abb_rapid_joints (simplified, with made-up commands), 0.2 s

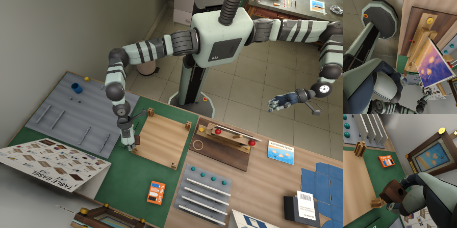R joints 144 95 51 95 72 8 -82, 424 -533 193, -7 2 -100, 98 -16 -7, 37, tips 12 13 104, 19 63 105, 5 63 105, -8 36 47. L joints 118 58 62 106 31 -50 108, 469 110 307, 27 -96 -6, 54 9 84, 0, tips 18 -37 68, 14 -40 105, 5 -37 63, -8 -34 56. Torso joints 764. Base. Camera 666 -434 962, -40 14 -91, 25 97 3
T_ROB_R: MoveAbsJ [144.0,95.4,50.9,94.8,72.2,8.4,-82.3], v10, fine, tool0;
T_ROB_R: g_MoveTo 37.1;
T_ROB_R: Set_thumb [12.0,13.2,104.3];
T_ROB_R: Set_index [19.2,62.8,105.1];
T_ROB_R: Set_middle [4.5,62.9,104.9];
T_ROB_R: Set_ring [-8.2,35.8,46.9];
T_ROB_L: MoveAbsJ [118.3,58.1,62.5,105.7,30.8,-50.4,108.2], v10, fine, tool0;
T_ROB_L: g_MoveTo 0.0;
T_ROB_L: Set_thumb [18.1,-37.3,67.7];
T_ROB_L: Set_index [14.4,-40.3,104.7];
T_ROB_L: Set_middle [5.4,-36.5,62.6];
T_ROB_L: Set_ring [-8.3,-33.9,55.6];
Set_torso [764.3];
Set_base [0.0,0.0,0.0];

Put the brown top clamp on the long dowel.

T_ROB_R: MoveAbsJ [144.4,87.9,50.3,99.7,74.6,7.7,-67.8], v300, fine, tool0;
T_ROB_R: g_MoveTo 22.6;
T_ROB_R: Set_thumb [13.9,42.1,96.3];
T_ROB_R: Set_index [18.0,47.2,101.2];
T_ROB_R: Set_middle [4.3,48.3,100.0];
T_ROB_R: Set_ring [-8.2,35.9,46.9];
T_ROB_L: Set_thumb [18.1,-37.5,67.7];
T_ROB_L: Set_index [14.4,-40.0,104.6];
T_ROB_L: Set_middle [5.4,-36.5,62.5];
T_ROB_L: Set_ring [-8.1,-33.7,56.3];
Set_base [0.0,-0.1,0.0];
